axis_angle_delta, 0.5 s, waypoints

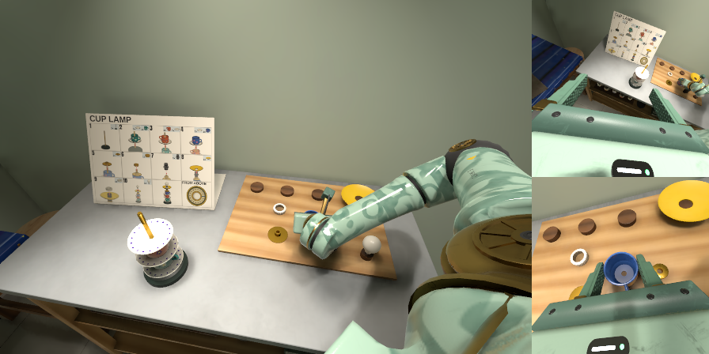R 403 -447 58, 53 -56 -63, -72 -69 1, 55. L 386 278 469, 70 -48 -53, -56 -83 1, 110. Base. Head -39 40. Camera 135 -53 597, 59 -48 -64, -63 -78 0

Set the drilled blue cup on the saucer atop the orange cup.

right position: 2.4 5.4 7.4; rotation: 0.03 0.01 1.00 16.1; gripper: 4.5
left position: 0.0 0.0 0.0
base: 0.0 0.0 0.0
